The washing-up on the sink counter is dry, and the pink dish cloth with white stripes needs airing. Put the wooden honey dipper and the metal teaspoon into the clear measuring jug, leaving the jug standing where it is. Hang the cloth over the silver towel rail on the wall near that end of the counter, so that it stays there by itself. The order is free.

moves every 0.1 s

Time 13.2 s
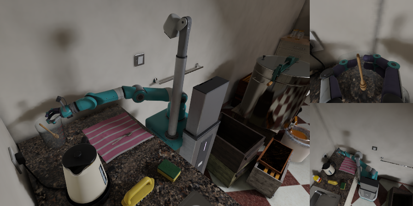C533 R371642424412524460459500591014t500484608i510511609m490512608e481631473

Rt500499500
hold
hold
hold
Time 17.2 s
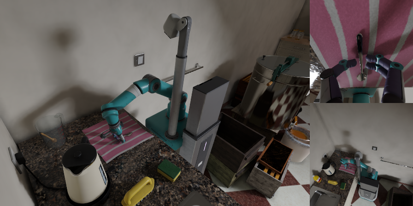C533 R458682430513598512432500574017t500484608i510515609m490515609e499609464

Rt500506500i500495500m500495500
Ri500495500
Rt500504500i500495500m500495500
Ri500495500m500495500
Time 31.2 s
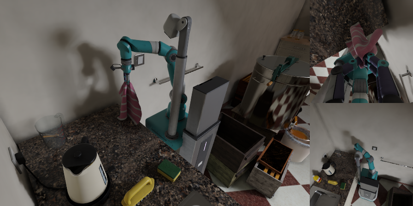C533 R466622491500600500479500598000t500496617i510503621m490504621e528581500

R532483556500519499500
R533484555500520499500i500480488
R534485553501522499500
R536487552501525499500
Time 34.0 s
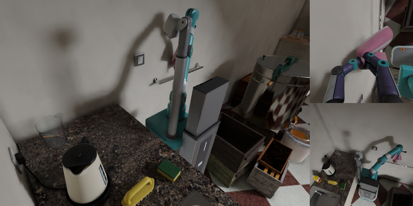C533 R558586606488584553558549435000t500496617i510503621m490503622e552583529

R500499543510500510500
R499500538509500509500
R499500530507500508500
R499499520505499506500
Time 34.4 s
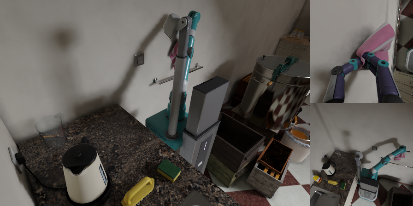C533 R557586620478576562551563441000t500496617i510503621m490503622e556589540

R500499510
hold
hold
hold
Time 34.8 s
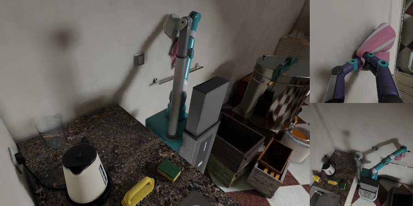C533 R557585621476575562551564443000t500496617i510503621m490503622e558592544

hold
hold
hold
hold
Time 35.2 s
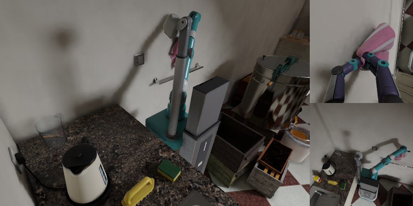C533 R557585621476574562551564443000t500496617i510503621m490503622e558592544

hold
hold
R500510501500501500500
R499522501
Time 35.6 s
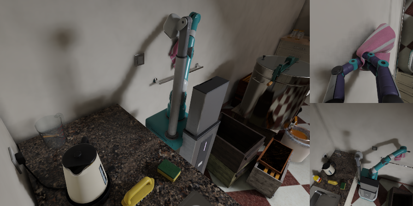C533 R558588622477575562551564442000t500496617i510503621m490503622e557590541

R499531499501501500500
R500536499
R500539500
R500539499
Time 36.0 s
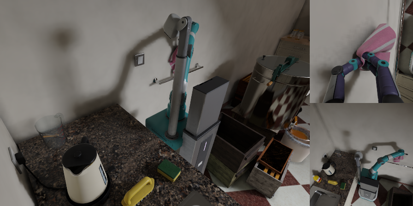C533 R557603622477574563550565443000t500496617i510503621m490503622e553583527

R500539499
R500538500
R500539500
R500539500
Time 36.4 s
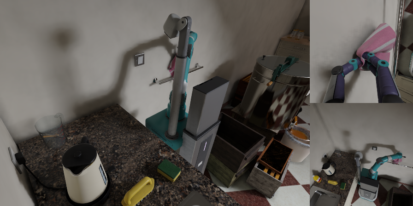C533 R557619622477574563550565443000t500496617i510503621m490503622e551582523

R501538499
R502537497499500499500
R507535491498500498500
R514532485497501496500
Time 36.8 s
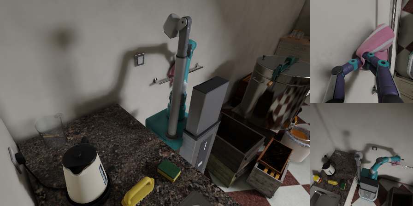C533 R559634619478575562551563442000t500496617i510503621m490503622e552581522

R520525478496501495500
R524519473494501493500
R525518472493501492500
R524521474493501492500
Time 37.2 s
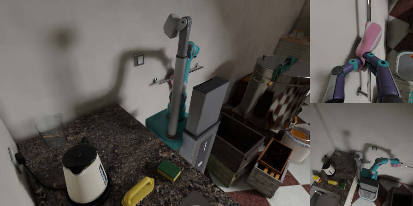C533 R569643608487582556556553436000t500496617i510503621m490503622e552580518

R521526476492501492500
R519530479492501491500
R515534483492501491500
R511538487493501492500
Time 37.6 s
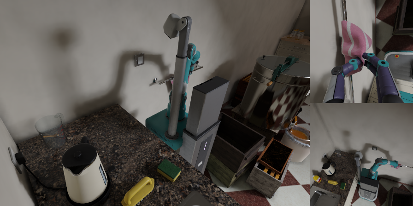C533 R576656600497588547561539431000t500496617i510503621m490503622e552580518

R506541493493500493500
R501542499494500493500
R496542504494500493500
R493540508495501494500
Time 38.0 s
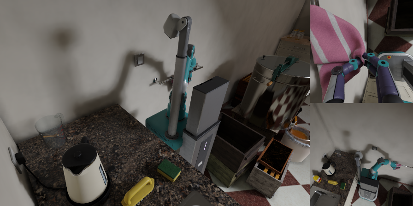C533 R576673600506592539564527428000t500496617i510503621m490503622e554583526

R492533509496501495500
R492524508497500496500
R494513505498500498500
hold
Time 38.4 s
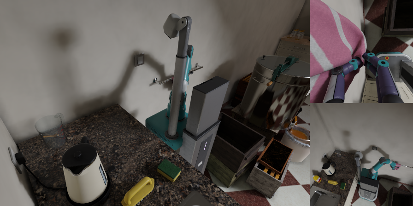C533 R574682602510593535564521426000t500496617i510503621m490503622e555586534

hold
hold
hold
hold
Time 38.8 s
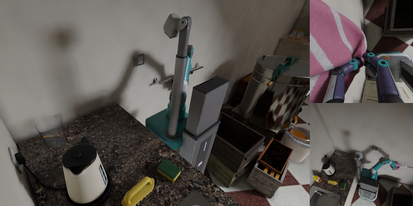C533 R574682602510593535564521426000t500496617i510503621m490503622e555586534

hold
hold
hold
hold
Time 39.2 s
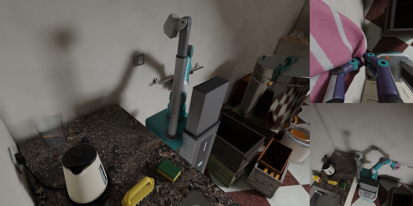C533 R574682602510593536564521426000t500496617i510503621m490503622e554586534

R501500500499500500500t500516490i500483491m500483490
Rt500498500i500502499m500502498
R501501501t500473505i500527503m500527502
Rt500462505i500536503m500538502
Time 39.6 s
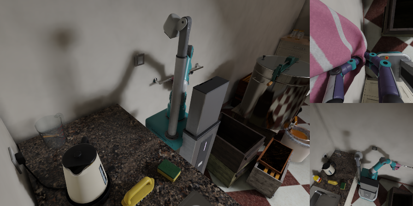C533 R574682603510593535564521426014t500485620i510514623m490514623e555586535

R500500500t500461503i500537501m500536501
R501498499t500479500i500522499m500522499
R505491495i500510499m500509499
R511483491t500499500
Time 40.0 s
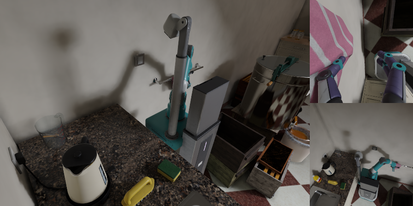C533 R576680601510593535564521426070t500457622i510542623m490542623e555586534

R517472487500499501500
R521464487499499502500
R522458490499499503500
R520456494498499505500
